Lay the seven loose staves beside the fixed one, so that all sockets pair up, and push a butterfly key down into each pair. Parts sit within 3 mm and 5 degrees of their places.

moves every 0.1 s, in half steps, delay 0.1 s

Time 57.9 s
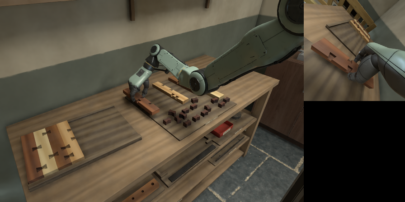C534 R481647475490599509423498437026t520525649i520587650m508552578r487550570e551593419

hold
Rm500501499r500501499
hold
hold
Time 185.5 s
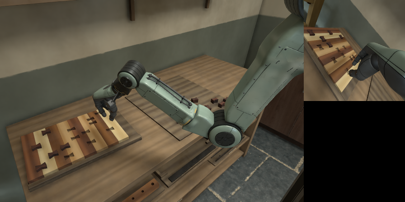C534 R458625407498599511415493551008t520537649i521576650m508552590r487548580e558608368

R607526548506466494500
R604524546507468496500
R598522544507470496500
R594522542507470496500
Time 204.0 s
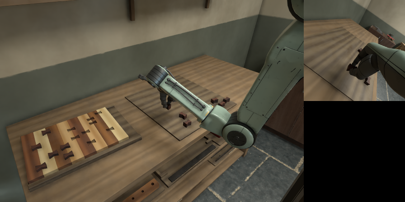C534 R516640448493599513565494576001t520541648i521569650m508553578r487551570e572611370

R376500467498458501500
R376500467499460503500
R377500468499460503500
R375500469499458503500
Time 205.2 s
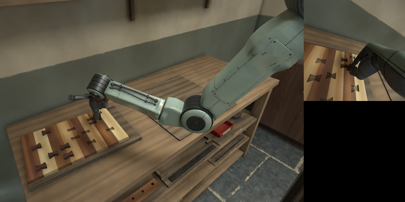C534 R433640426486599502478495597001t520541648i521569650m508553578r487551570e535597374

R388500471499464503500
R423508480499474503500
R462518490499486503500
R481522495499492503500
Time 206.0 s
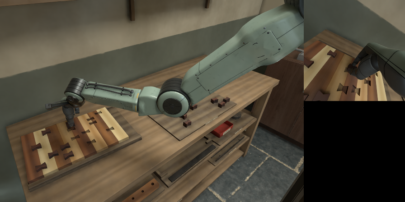C534 R407644419485599497450495586001t520541648i521569650m508553578r487551570e518584377

hold
hold
hold
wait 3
R501508497503500501500
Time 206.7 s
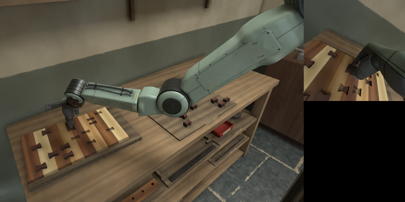C534 R406645419485599497450495586001t520541648i521569650m508553578r487551570e518584377

R501516497506500503500
R501516497
R500510500
R500506500
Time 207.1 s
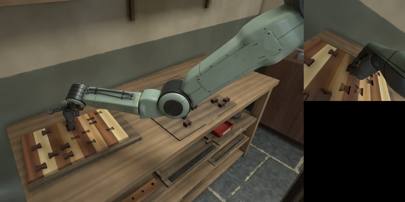C534 R407648419484599500450492586001t520541648i521569650m508553578r487551570e518585376

R500506500
R500508500
R500508500
hold
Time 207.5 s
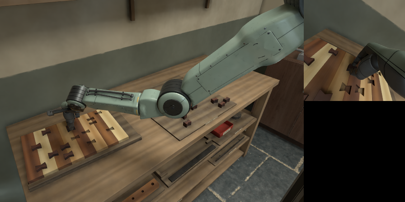C534 R406649419484599500450492586001t520541648i521569650m508553578r487551570e518585376

hold
hold
Rt500503500i500496499
Rt499500500i500499500
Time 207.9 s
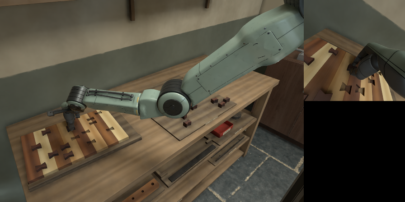C534 R406650419484599500450492586001t520541648i521569650m508553578r487551570e518585376

Rt500499500i500501500
hold
Rt501499500i500501500
Ri500502500
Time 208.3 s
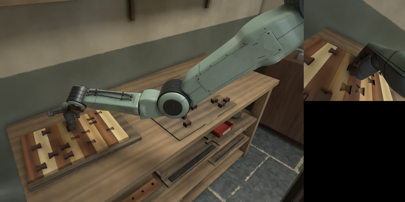C534 R406650419484599500450492586003t519540648i521571650m508553578r487551570e518585376

Rt500496500i499504500
Rt500497500
Ri499504500m500500502r500498504
Rm500501505r500499506
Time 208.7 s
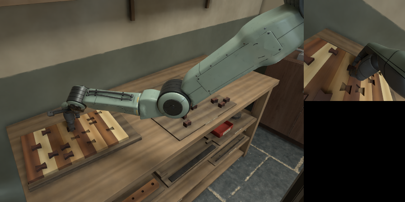C534 R407650419484599500450492586008t519537649i521574650m508553578r487551570e518585376

Rm500499508r500499507
Rr500499506
Rm500500503
Rm500500503
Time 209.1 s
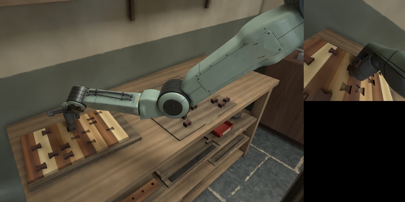C534 R407650419484599500450492586009t520536648i521576651m508552586r487549578e518585376

Rr500500501
R500496500
R500490500m499500502
R504488495
R512490488
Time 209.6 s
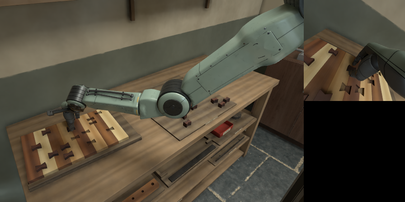C534 R406649419484599500450492586009t520536648i521576651m508552589r487549579e518585376

R515494482
R517500481
R512506486
R503510494
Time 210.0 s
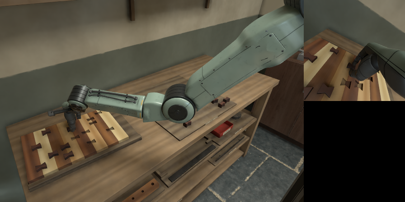C534 R410647415484599500450492586009t520536648i521576651m508553590r487549579e522589374

R499510498
hold
R502504499
hold
hold
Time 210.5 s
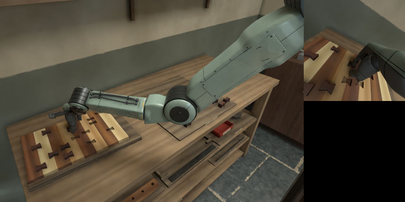C534 R410648414483599500450492586009t520536649i521576650m507553590r487549579e522589373

R500494500i500499499
R504484500
R522470506501506497500
R547462512501514497500i500501500
R579474520501524497500
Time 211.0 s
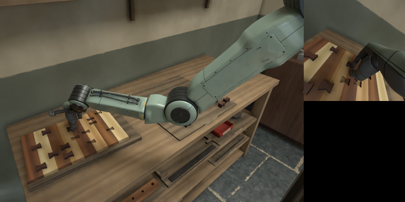C534 R412645415485599500452492587008t520536649i521575649m507553590r487549579e524590373

R607492528501532497500
R621500531500536496500
R623502532500536496500
R622502533501536495500
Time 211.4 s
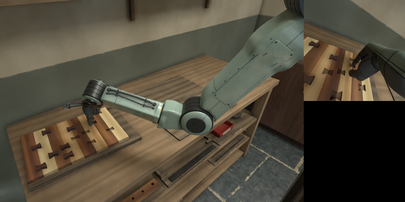C534 R434641420486599504472493596009t520536649i521575650m507553590r487549579e538599371

R622502533500536493500
R622500533499536494500
R623500534499538494500
R622502533499538494500
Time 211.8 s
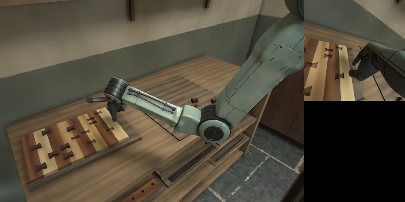C534 R461642427490599506498493600009t520536649i521575650m507553590r487549579e552606370

R622502533499536494500
R622500533499536494500
R622500533499536494500
R623500534499536494500
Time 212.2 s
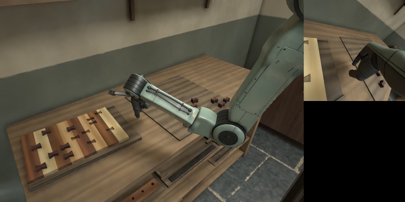C534 R488642434495600507526495597009t520536649i521575650m507553590r487549579e564610369

R624500533499538494500
R624502533499538494500
R622502533497536495500
R619502532497536495500
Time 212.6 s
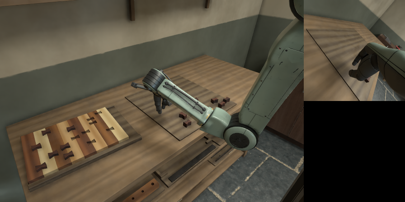C534 R516642442500600506551495586009t520536649i521575650m507553590r487549579e574611367

R611506530500534496500
R573516522500522496500
R534526510500510496500
R514524504501504497500
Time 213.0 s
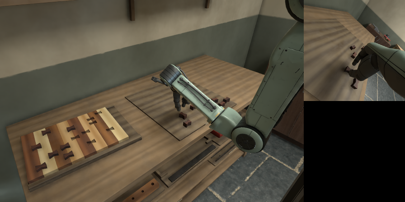C534 R538643447502600503569496573009t520536649i521576650m507553590r487549579e580612366

R508520502502504499500
R505514501
R504506502
R503502501
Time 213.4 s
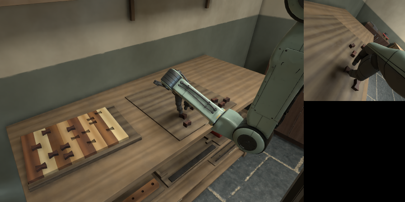C534 R540648448503600504571495570009t520536649i521576650m507553590r487549579e581612365

hold
hold
hold
R500512500
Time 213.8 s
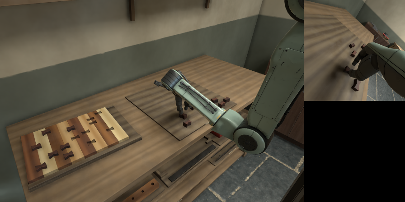C534 R540648448503600504571495570009t520536649i521576650m507553590r487549579e582612365

R499524498
R499526498
R499522498
R500516500
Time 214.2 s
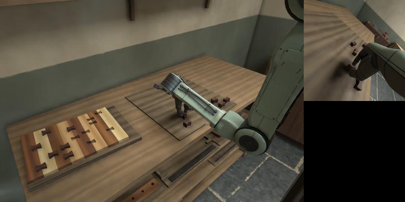C534 R540653448504600504571495570009t520536649i521576650m507553590r487549579e582612364

R500510500t500501500
Rt500504500i500497500
hold
Rt500504500
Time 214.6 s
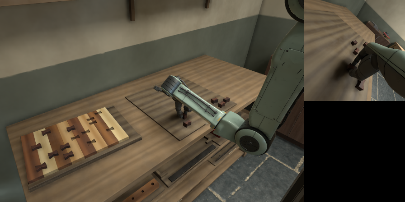C534 R540655448504600504571495570006t520538649i521574650m507553590r487549579e583612364

Rt500504500i500497500
Rt500504500
Ri500497500
Rt500502499i500499499m500500499
Rt500505498i501495498m501500496r500500497
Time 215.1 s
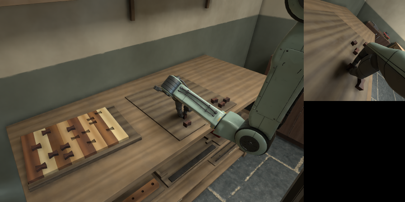C534 R540655448503600504571495570001t520542649i521572650m507553590r487549579e583612364

hold
R500498500t501506499i501495499m500500496r500500496
R500486500m500500496r500500497
R500470500m500500496r500500497
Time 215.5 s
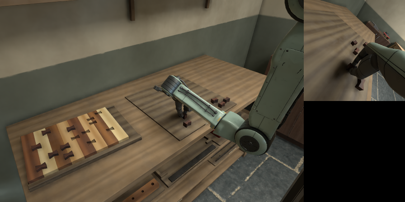C534 R540655448503600504571495570000t520543648i522571649m508553586r487549576e583612364

R496450498499498498500m500500496r500500497
R485438495499494498500t500505498m500500496r500500497
R446450483500484500500m500500496r500501497
R405472468500472500500
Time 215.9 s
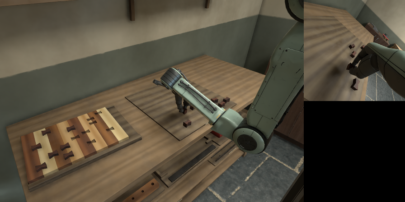C534 R539644447504600504569495572000t520543649i522572650m508553581r487549572e581612365

R386490460498466501500
R381498459498464501500i501494499r499501498
R380500457498462501500
R380502457498462501500
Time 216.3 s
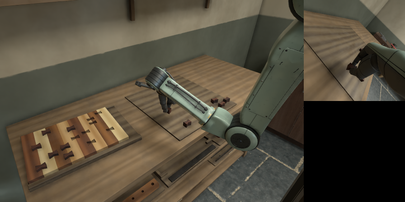C534 R515641439503600505550494586000t520543648i522572650m508553578r487550570e573611368

R379502460498464501500
R379500460498464501500
R381500459499462503500
R380502457499462503500
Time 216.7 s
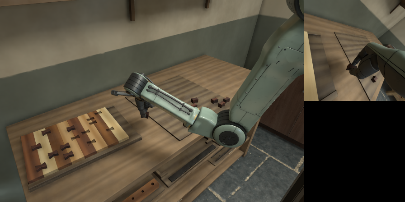C534 R488641430503600505524495597000t520543648i522571650m508553578r486551569e562609369

R378502458499462503500
R379500460499462503500
R381500459499462503500
R381500459499462503500
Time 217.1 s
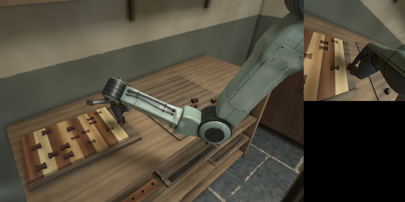C534 R461641421501600505495495600000t520543648i522571650m508553578r486551569e548605369

R381502459499464503500
R379502460499464503500
R379500460499462503500t502505499i500495498
R391502465499466503500
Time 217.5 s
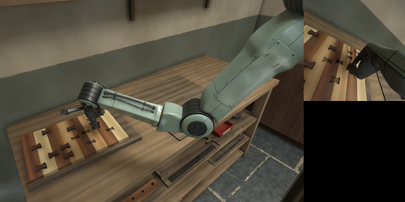C534 R435641411500600505468495594000t520543648i522571650m508553578r486551569e533597368

R427512475498478504500
R465520488499488503500
R484520496499494503500
R489514497499496503500
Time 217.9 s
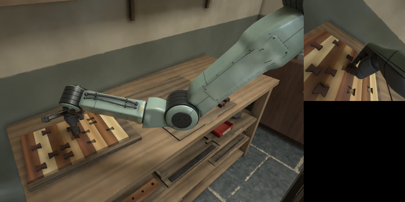C534 R418643406499600505451495587000t521542648i521571650m508553578r486551569e523590368

R492510498
R495508499498498501500
hold
hold
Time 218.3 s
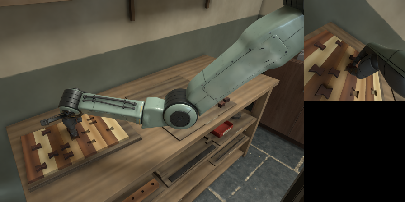C534 R415646405498600504449495586000t521542648i521571650m508553578r486551569e521589368

hold
hold
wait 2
R500500500
hold
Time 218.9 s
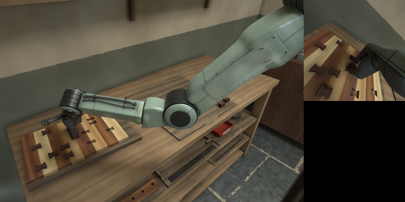C534 R416646405498600504449496586000t521542648i521571650m508553578r486551569e522589368

hold
R500506500500496500500
R500510500501492502500
R503510501501494502500t500505499
R501508502
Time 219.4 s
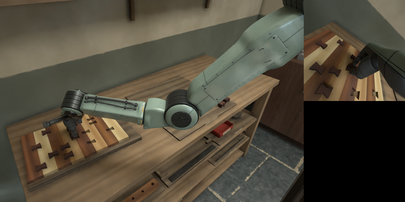C534 R416647405497600504446495584000t521542649i521571650m508553578r486551569e523590369

R500506500
R500506500
R500508500
R500508500
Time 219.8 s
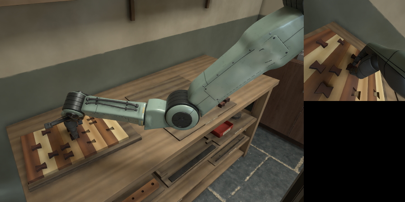C534 R416649405497600504446495584000t520542649i521571650m508553578r486551569e523590369

R500504500
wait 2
Rt500503499i500498499
Rt501500500i500499500
Rt500499500i500501500
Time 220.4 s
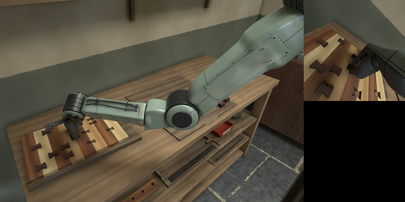C534 R416650405497600504446495584001t520542649i521571650m508553578r486551569e523590369

Rt500499500
Rt500499500i500501500
Rt500499500i500502500
Rt500497500i500503500
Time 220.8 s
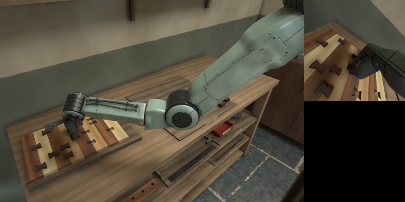C534 R416650405497600504446495584003t520541649i521572650m508553578r486551569e523590369

Rt500496500m500500502r500499502
Ri499502500r500498506
Rt499498500m500497505r500499506
Rm500497506r501499507
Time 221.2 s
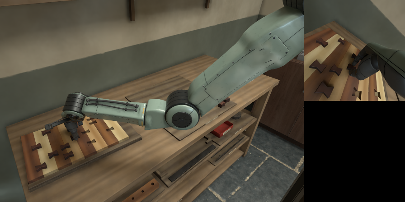C534 R416650405497600504446495584008t520537649i521575650m508553580r486550571e523590369

Rr501499505
Rm500500503
Rm500501502r500500502
Rm500501502
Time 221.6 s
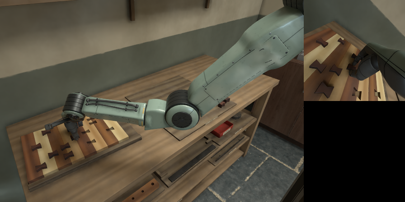C534 R416650405497600504446495584007t519537649i521576650m508550586r487548579e523590369

R500496500m500501502
R500488500m500501502
R504484495
R510488489m499501502
R516496484
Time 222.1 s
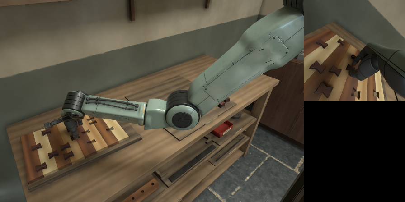C534 R416648405496600504446495584008t519537649i521576650m508551588r487548579e523591368

R517502481
R510506485m500501501
R505508492
R502508499
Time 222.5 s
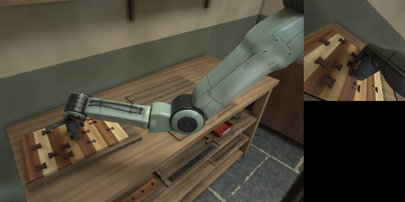C534 R419648401496600504446495584008t519537649i521576650m508552589r487548579e527593367

hold
R500504500499500498500
hold
hold
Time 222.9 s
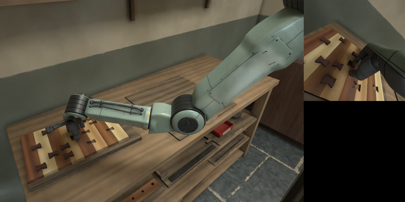C534 R419648401497600504446495584008t519537649i521575650m508553590r487548579e527593367

R500486500i500501501
R500472500
R500476500
hold
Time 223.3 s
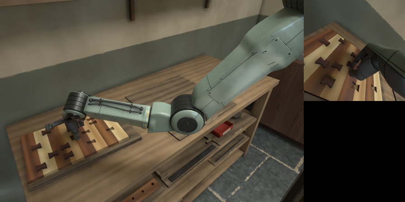C534 R419645401497600504446495584009t519537649i521577651m508553590r487548579e526593367

hold
hold
B496500500
B485500500
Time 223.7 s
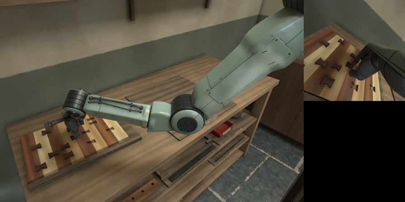C534 R419644401497600504446495584009t519537649i521576651m508553590r487548579e526593367

B474500502
B470500506
B476499507
B488499507
